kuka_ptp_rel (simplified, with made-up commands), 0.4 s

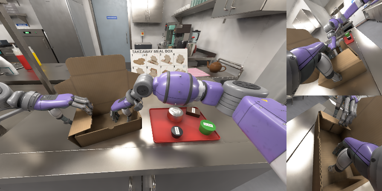R joints 112 36 -85 103 82 -55 2, 516 1 915, 0 0 -100, 43 90 0, 46, tips 14 16 125, 21 77 126, 4 77 125, -13 78 121. L joints 88 56 -48 93 124 -69 -59, 513 156 983, 5 -41 -91, -10 90 -42, 68, tips 15 -1 124, 21 -85 126, 4 -85 125, -12 -85 122. Torso joints 376. Base. Head -14 34. Camera 187 -22 1274, 80 -20 -56, -25 -97 0

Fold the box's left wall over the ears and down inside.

R: GRIP(46.1)
R: SET_thumb({thumb_x 0.9, thumb_y 1.0, thumb_z 0.2})
L: PTP_REL {A1 -2.85, A2 0.06, A3 2.35, A4 -1.48, A5 4.22, A6 -0.12, A7 -4.06}
L: GRIP(62.3)
L: SET_thumb({thumb_x 0.8, thumb_y -2.8, thumb_z 0.1})
L: SET_index({index_x 0.0, index_y 1.1, index_z 0.2})
L: SET_middle({middle_x 0.0, middle_y 1.2, middle_z 0.5})
L: SET_ring({ring_x 0.0, ring_y 6.2, ring_z 0.0})
